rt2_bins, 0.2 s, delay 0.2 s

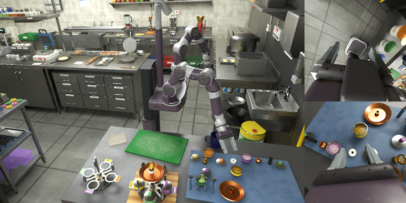R 466 -432 98, 39 -62 -69, -84 -54 1, 60. L 318 388 233, 18 -11 -98, 32 -93 16, 94. Base. Camera 275 -1512 1041, -23 84 -50, 97 23 -5

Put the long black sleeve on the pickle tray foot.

0 167 135 126 127 128 139 93 128 128 128 128 128 128 0 128 128 128
